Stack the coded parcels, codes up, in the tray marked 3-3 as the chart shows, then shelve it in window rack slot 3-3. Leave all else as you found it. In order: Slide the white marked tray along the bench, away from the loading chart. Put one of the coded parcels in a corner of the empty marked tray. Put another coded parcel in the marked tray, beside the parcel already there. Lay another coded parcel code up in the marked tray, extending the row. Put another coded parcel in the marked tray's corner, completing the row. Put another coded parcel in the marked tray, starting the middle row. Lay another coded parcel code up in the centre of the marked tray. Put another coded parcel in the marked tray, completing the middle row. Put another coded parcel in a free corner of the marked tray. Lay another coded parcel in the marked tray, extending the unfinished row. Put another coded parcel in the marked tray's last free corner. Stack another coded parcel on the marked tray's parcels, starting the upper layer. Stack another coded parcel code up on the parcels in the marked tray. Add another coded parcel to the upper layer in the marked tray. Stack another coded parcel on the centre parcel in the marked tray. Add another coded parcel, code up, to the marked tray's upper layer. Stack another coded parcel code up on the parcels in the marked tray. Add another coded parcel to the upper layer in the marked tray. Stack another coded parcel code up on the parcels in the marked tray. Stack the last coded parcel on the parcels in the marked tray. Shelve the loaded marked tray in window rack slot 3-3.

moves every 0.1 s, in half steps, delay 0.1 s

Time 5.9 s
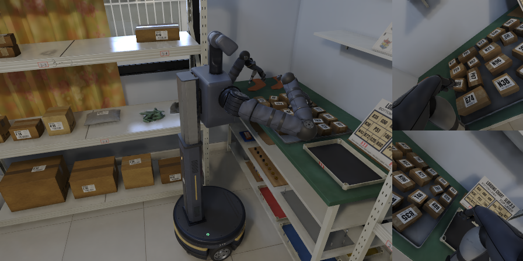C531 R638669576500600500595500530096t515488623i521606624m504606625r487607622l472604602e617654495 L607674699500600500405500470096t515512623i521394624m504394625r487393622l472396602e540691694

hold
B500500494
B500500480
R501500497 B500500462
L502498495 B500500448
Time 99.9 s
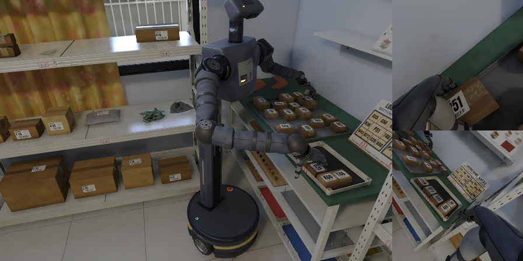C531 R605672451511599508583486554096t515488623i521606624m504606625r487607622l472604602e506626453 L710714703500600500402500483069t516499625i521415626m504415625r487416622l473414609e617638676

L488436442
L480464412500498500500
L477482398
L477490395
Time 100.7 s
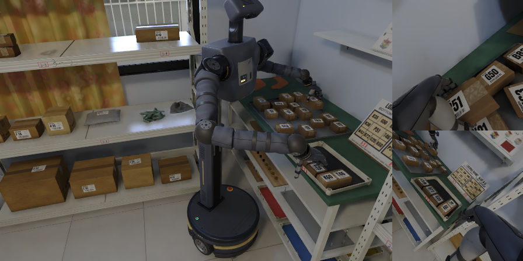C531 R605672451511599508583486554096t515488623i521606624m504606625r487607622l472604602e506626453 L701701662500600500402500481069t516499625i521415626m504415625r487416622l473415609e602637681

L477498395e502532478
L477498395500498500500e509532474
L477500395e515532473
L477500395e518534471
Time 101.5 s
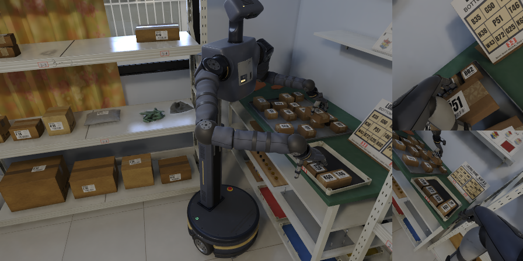C531 R605672451511599508583486554096t515488623i521606624m504606625r487607622l472604602e506626453 L691701615500600500402500478069t514499625i521415626m504415625r487416622l473415609e608653667

L478502397500498500500
L477502395
L477504395
L476504396498498501500t501487501l500501500e524536424
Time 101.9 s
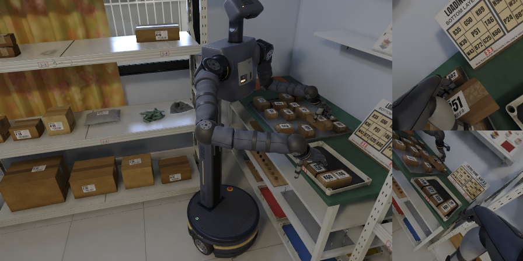C531 R605672451511599508583486554096t515488623i521606624m504606625r487607622l472604602e506626453 L686701592500600500403500477069t514499625i521415626m504415625r487416622l473415609e614663651

L476504396
L477504398
L476506396
L477508395500498500500
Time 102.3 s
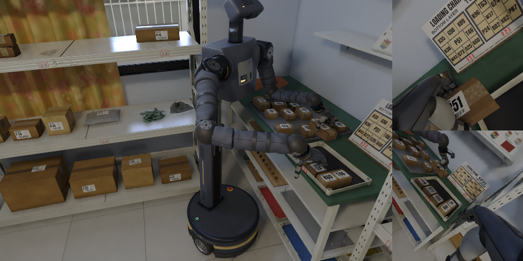C531 R605672451511599508583486554096t515488623i521606624m504606625r487607622l472604602e506626453 L681702569500600500403500476069t515499625i521415626m504415625r487416622l473416609e617670633

L477508395
L477508398498498501500e506508409
L477510398e505502412
L478512400500498500500
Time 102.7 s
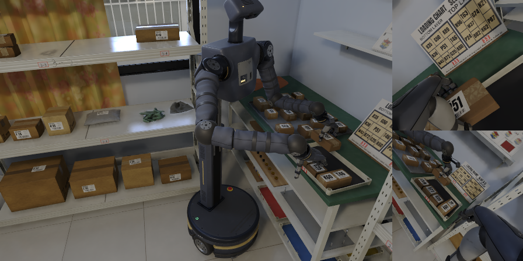C531 R605672451511599508583486554096t515488623i521606624m504606625r487607622l472604602e506626453 L676705546500600500403500474069t515499625i521415626m504415625r487416622l473416609e619672612

L478512404
L480512412
L485510433
L490506455
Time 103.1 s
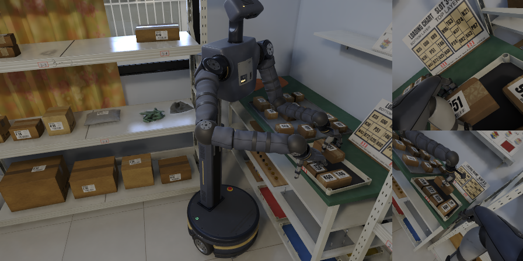C531 R605672451511599508583486554096t515488623i521606624m504606625r487607622l472604602e506626453 L672707528500600500404500473069t515499625i521415626m504415625r487416622l473416609e618671598

L494504478
hold
Lt499486500m500503500l500501500
hold
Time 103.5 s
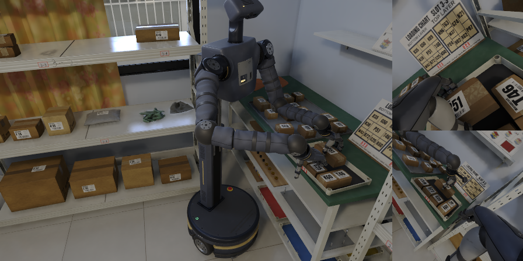C531 R605672451511599508583486554096t515488623i521606624m504606625r487607622l472604602e506626453 L671708524500600500404500473069t515499625i521415626m504415625r487416622l473416609e617670592

L500502500
L500516500
L500532500500502500500
L500542500500504500500e501502506
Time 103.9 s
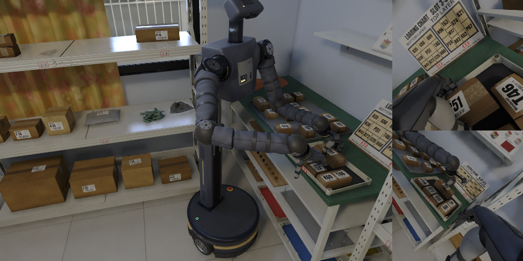C531 R605672451511599508583486554096t515488623i521606624m504606625r487607622l472604602e506626453 L671712524500600500403500474069t515499625i521415626m504415625r487416622l473416609e616671592

L498544501500504500500e510500510
L500540500e516496512
L500532500499502498500e511496507
L500522500
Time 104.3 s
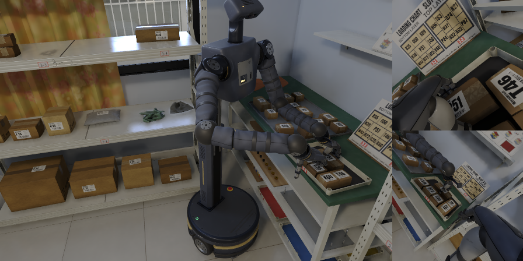C531 R605672451511599508583486554096t515488623i521606624m504606625r487607622l472604602e506626453 L671720524500600500403500476069t515499625i521415626m504415625r487416622l473416609e618670594

L498516501t499490501i500505500m500502500
Lt500497500i500502500m500501500r500501500
Lt500501500i500499500m500499500r500499500l500499500
Lt500502500i500498500m500498500r500497500l500497500
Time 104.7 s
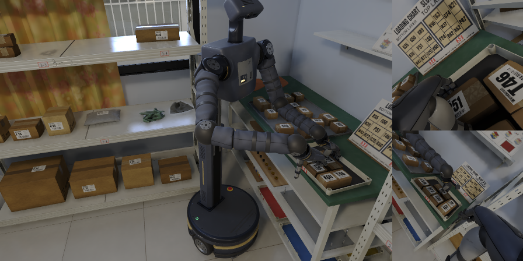C531 R605672451511599508583486554096t515488623i521606624m504606625r487607622l472604602e505626453 L671723524500600500403500476070t515500625i521415626m504415625r487416622l473416609e618670594

Lt500503500i500496500m500496500r500496500
hold
Li500497500m500497500r500497500l500497500
Lt500499500i500495500m500495500r500493500l500493499
L501500502501500502500t500497500r500494500
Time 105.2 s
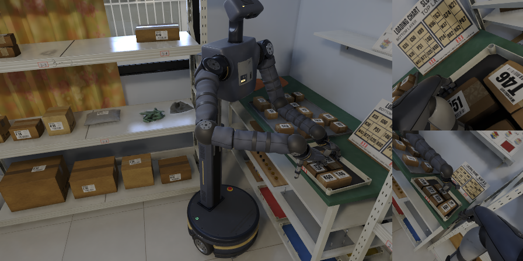C531 R605672451511599508583486554096t515488623i521606624m504606625r487607622l472604602e506626453 L671723524500600500403500476078t515503624i521410626m504410625r487411622l473411609e618670594

L504496502498500508500l500495498
L504492502495500516500l500497499e519494505
L505488504494498522500e534488508
L507486505494498526500e540484510
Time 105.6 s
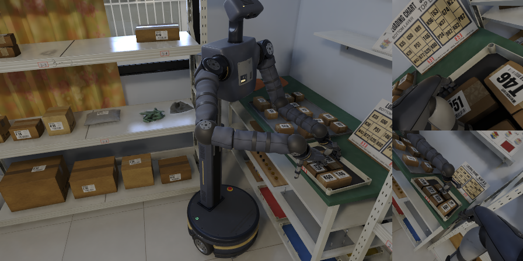C531 R605672451511599508583486554096t515488623i521606624m504606625r487607622l472604602e506626453 L671722524494600498403494476079t516501624i521407626m504407625r487406622l473405607e620670595

L507488505495500524500e537484509
L505490504495500519500e524488505
L496494500497498511500e507496501
L487498498
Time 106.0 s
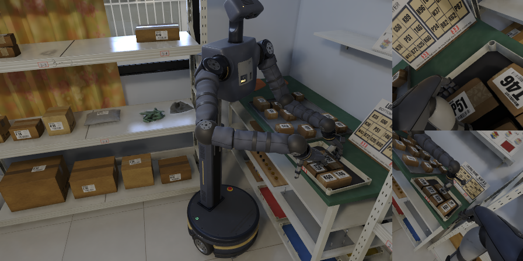C531 R605672451511599508583486554096t515488623i521606624m504606625r487607622l472604602e506626453 L672719525476597493406475476079t515500624i521407626m504407625r487406622l473405607e628666597

L485500497
L486500496
L486500496
L487500498
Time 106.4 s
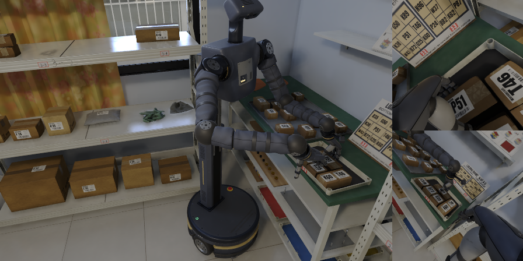C531 R605672451511599508583486554096t515488623i521606624m504606625r487607622l472604602e506626453 L669719524476597493406475475079t515500624i521406626m504406625r487406622l473405607e627667597

L487500498
L486500496
L486500496
L487500498
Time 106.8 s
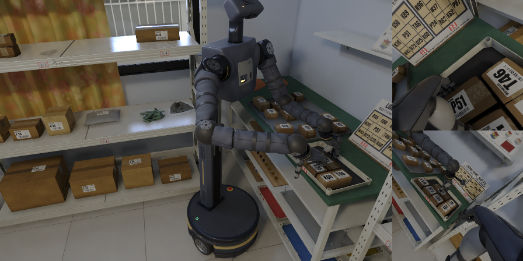C531 R605672451511599508583486554096t515488623i521606624m504606625r487607622l472604602e506626453 L666719523476597493406475475079t515500624i521406626m504406625r487406622l473405607e625668596

L495496498
L503492501
L503492501
hold
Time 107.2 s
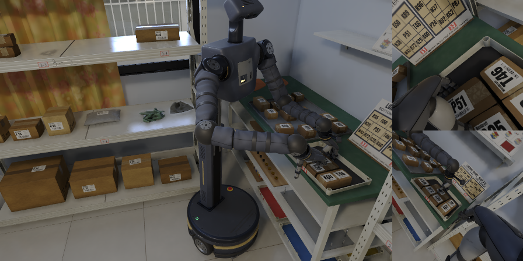C531 R605672451511599508583486554096t515488623i521606624m504606625r487607622l472604602e506626453 L665718523476597493406475475079t515500624i521406626m504406625r487406622l473405607e625668596

hold
hold
L500480509
L503460521
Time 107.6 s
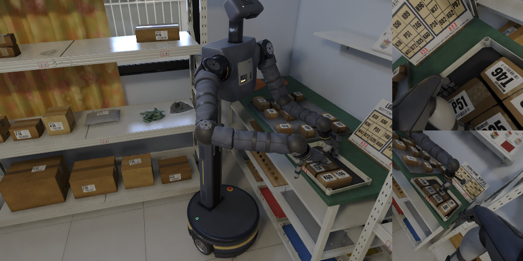C531 R605672451511599508583486554096t515488623i521606624m504606625r487607622l472604602e506626453 L665716524476597493406475475079t515500624i521406626m504406625r487406622l473405607e625668597

L506460552502502499500
L509470580501502497500t500503500i500497500m500497500r500497500l500498499
L508478595500502496500
L506482600500502496500e502496597
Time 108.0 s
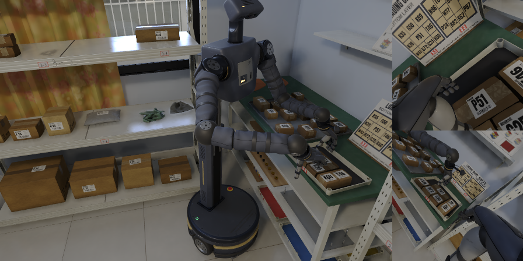C531 R605672451511599508583486554096t515488623i521606624m504606625r487607622l472604602e506626453 L667709539478597494405477477084t515503624i521404626m504404625r487404622l473404607e626669612

L503488602502502496500
L501490603502502496500
L498492602502502496500
L495492601502502495500
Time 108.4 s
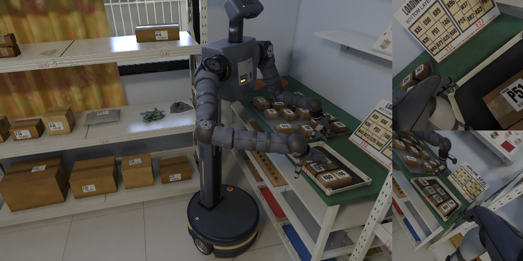C531 R605672451511599508583486554096t515488623i521606624m504606625r487607622l472604602e506626453 L667706562481598495404481478085t515503624i521403626m504403625r487403622l473404607e624666634

L491494602
L489494603502502495500e479456604
L487494602e476446603
L484496601502500496500e468440598
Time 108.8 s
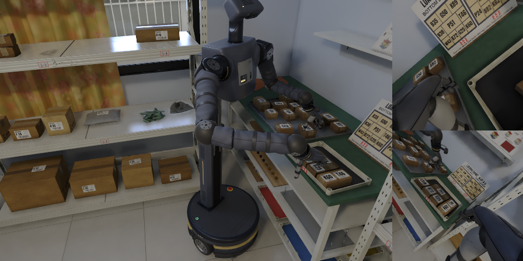C531 R605672451511599508583486554096t515488623i521606624m504606625r487607622l472604602e506626453 L665705585485599496403485479085t515503624i521403626m504403625r487403622l473404607e619656658

L479498601502502495500e461432593
L477498601502502495500e456426589
L473498598502502496500
L468498598502502496500
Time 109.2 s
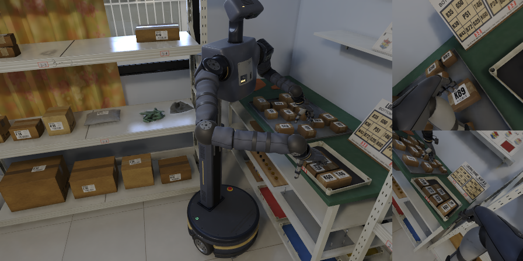C531 R605672451511599508583486554096t515488623i521606624m504606625r487607622l472604602e506626453 L660704607489599497403488480085t515503624i521403626m504403625r487403622l473404607e609640677

L467500599502500495500
L464502599502500495500e387452539
L460502596502502496500e359472518
L458502595502502496500e345482498
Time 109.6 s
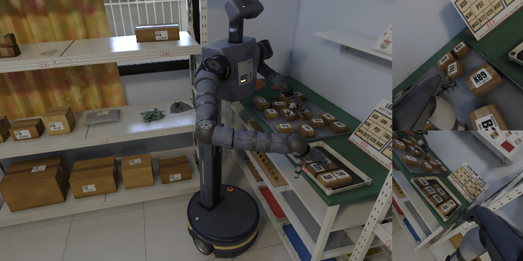C531 R605672451511599508583486554096t515488623i521606624m504606625r487607622l472604602e506626453 L654704626492600498402491481085t515503624i521403626m504403625r487403622l473404607e593630686

L457504594502502495500e332504467
L455506590502502495500e331520437
L452506589503500494500e351520419
L449508589502500495500e380514419
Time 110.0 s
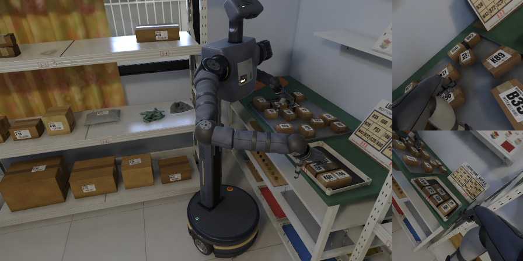C531 R605672451511599508583486554096t515488623i521606624m504606625r487607622l472604602e506626453 L643705649496600499402496482085t515503624i521403626m504403625r487403622l473404607e549630675

L451512583502502496500e409508430
L453512575502502496500e435502442
L464510557501502497500e458500459
L475508542501502497500e476502474
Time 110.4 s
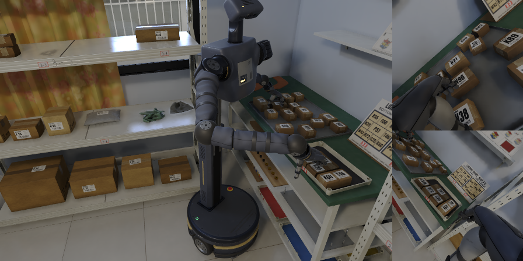C531 R605672451511599508583486554096t515488623i521606624m504606625r487607622l472604602e506626453 L633707664499600500401499483085t515503624i521403626m504403625r487403622l473404607e536631664

L487506521e488502486
hold
L500500500
hold
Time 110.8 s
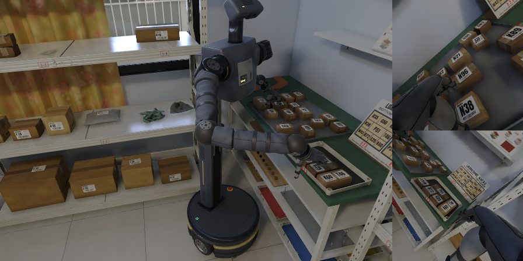C531 R605672451511599508583486554096t515488623i521606624m504606625r487607622l472604602e506626453 L631708668500600500401500484085t515503624i521403626m504403625r487403622l473404607e533631661

L503502501
L503516501e507504505
L503534501e515506510
L503544501e518508511
L502546499e516516505
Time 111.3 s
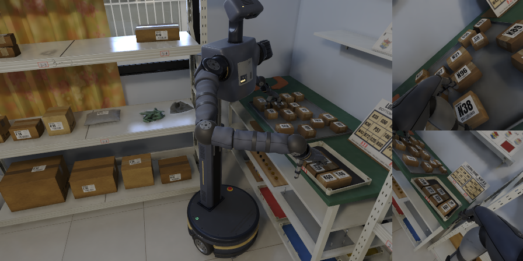C531 R605672451511599508583486554096t515488623i521606624m504606625r487607622l472604602e505626453 L632713669500600500401500484085t515503624i521403626m504403625r487403622l473404607e535632663

L502542499e512520498
L500534500e509520495
L500522500e504514495
L500512500e502508496
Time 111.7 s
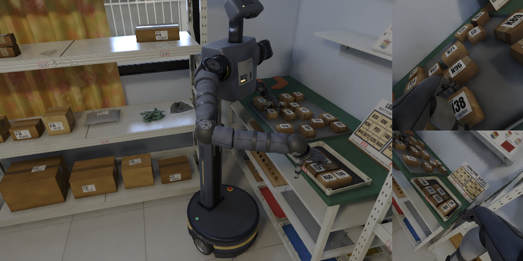C531 R605672451511599508583486554096t515488623i521606624m504606625r487607622l472604602e506626453 L632721669500600500401500484085t515503624i521403626m504403625r487403622l473404607e537636662

L500506500e502502499
hold
hold
Lt500497500i500503500m500503500r500502500l499503501
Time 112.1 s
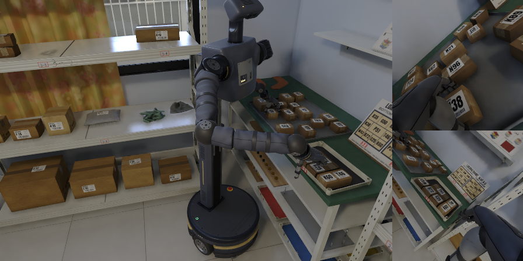C531 R605672451511599508583486554096t515488623i521606624m504606625r487607622l472604602e506626453 L632723668500600500401500484085t515503624i521403626m504403625r487403622l473404607e538637662

Lt500495500i500504500m500505500r500504500l500505502
Li500504500l500506502
Lt499495500i500504500m500505500r500504500l500505501
Lt499495500i500504500m500505500r500504500l499503500
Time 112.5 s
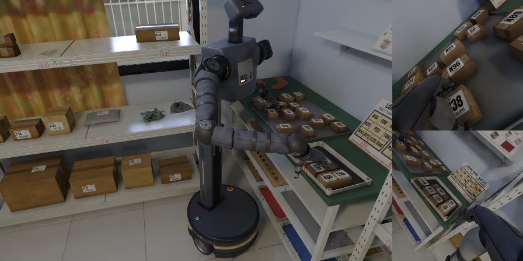C531 R605672451511599508583486554096t515488623i521606624m504606625r487607622l472604602e506626453 L632723668500600500401500484076t516499624i521408626m504409625r487407622l473413610e538637662

Lt499500500i500504500m500505500r500504500l499496499
Li500504500m500505500r500504500
Li500504500m501500500r500504500
Li500504500r500504500
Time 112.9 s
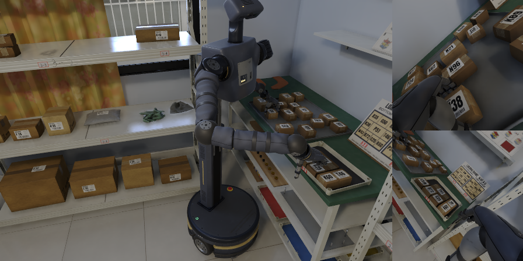C531 R605672451511599508583486554096t515488623i521606624m504606625r487607622l472604602e506626453 L632723668500600500401500484072t515500624i521412626m504413625r487412622l472410609e538637662

Li500499500m500501500r500506500
Lt500493501i500502500m500502500
Lt501486501i500505500m500504500r500501500
L500498500t501483501i500507500m500504500r500502499l500501500
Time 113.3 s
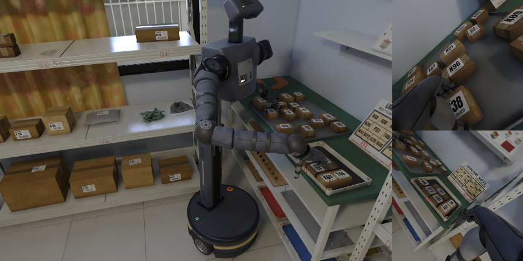C531 R605672451511599508583486554096t515488623i521606624m504606625r487607622l472604602e506626453 L632723668500600500401500484071t515499625i521413625m504413625r487415622l472409609e538637662

L500494500
L500490500t500486500i500507500m500505499
L501472497t499486500r501503500l500502500
L501452490
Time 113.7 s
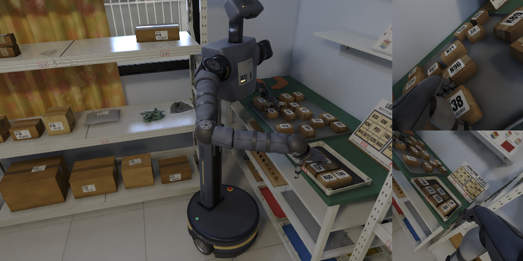C531 R605672451511599508583486554096t515488623i521606624m504606625r487607622l472604602e506626453 L632719668500600500401500484069t516497625i521413625m504414625r487415621l472411609e537635662

L508444466e490482503
L516444436500498500500l500501500e497488506
L522454414e508506502
L526466405500498500500e514530492
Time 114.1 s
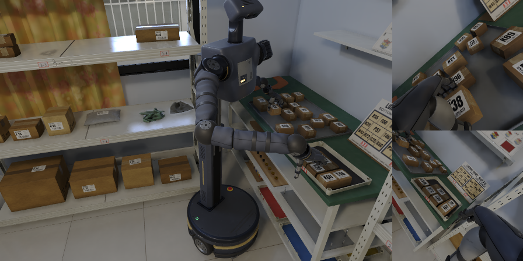C531 R605672451511599508583486554096t515488623i521606624m504606625r487607622l472604602e506626453 L635708656500600500401500483069t516497625i521413625m504414625r488414621l473413609e536633663

L528476399500496500500l500501500e522548483
L527482397e527562471
L527486397500498500500e537568468
L527490397l500501500e554560486
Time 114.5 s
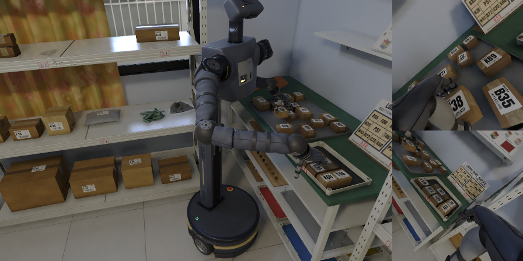C531 R605672451511599508583486554096t515488623i521606624m504606625r487607622l472604602e506626453 L641704633500600500402500480069t516497625i521413625m504414625r488414621l473414609e542646657

L529494396498498501500e575554503
L529498396498498501500e591554506
L527500397500498500500e603554499
L527500397500498500500e609554486
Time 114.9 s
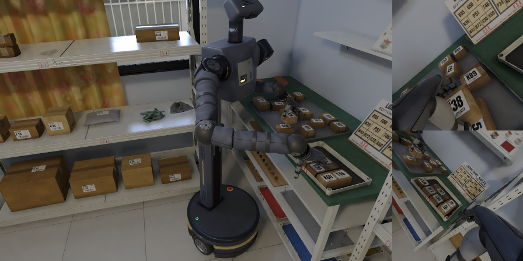C531 R605672451511599508583486554096t515488623i521606624m504606625r487607622l472604602e505626453 L646703613500600500402500479069t516497625i521413625m504414625r488415621l473415609e555655657

L526500396498498501500e604554464
L526502396498498501500e583556435
L527504397500498500500e566554414
L526504396500498500500e576542420
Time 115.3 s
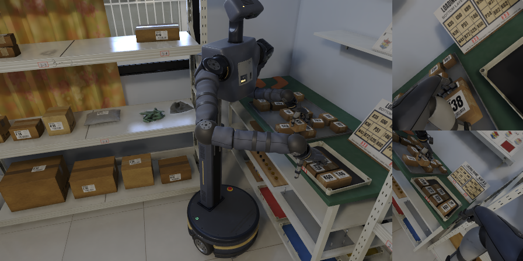C531 R605672451511599508583486554096t515488623i521606624m504606625r487607622l472604602e505626453 L653703587500600500403500477069t516497625i521413625m504414625r488415621l473415609e580671644

L526506396498498501500e574530419
L528510399498498501500t498487500m500504500r500503500l500502500e568522418
L525514403498498501500e565514424
L523516411500498500500e561506433
